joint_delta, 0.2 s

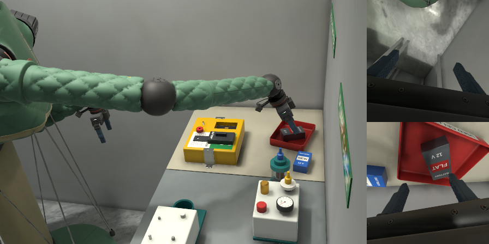R joints 79 16 -100 48 -110 54 -131, 1111 -141 886, 44 -6 -90, 13 99 0, 80. L joints -28 7 -14 144 2 -107 7, 328 157 808, 12 -9 -99, 18 98 -6, 110. Torso joints 778. Camera 614 -1439 1774, 4 85 -52, 99 -12 -12

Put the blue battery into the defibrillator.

R506536486539471523600500 L500500500500500499500500
